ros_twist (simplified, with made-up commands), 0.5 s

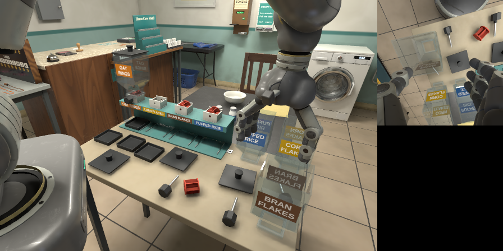R 585 8 236, 1 1 -100, -35 94 1, 121, tips 0 -73 176, 30 71 178, 0 71 178, -30 71 179. Base. Camera 224 -300 512, 35 80 -48, 91 -40 0

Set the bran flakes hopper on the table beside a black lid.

twist: {linear: {x: -0.009, y: -0.111, z: -0.017}, angular: {x: 0.00, y: 0.00, z: 0.46}}
gripper: {position: 0.122}
thumb: {thumb_x: 0.000, thumb_y: 0.000, thumb_z: 0.000}
index: {index_x: 0.000, index_y: 0.000, index_z: 0.000}
middle: {middle_x: 0.000, middle_y: 0.000, middle_z: 0.000}
ring: {ring_x: 0.000, ring_y: 0.000, ring_z: 0.000}
cmd_vel: {linear: {x: 0.000, y: 0.000}, angular: {z: 0.000}}
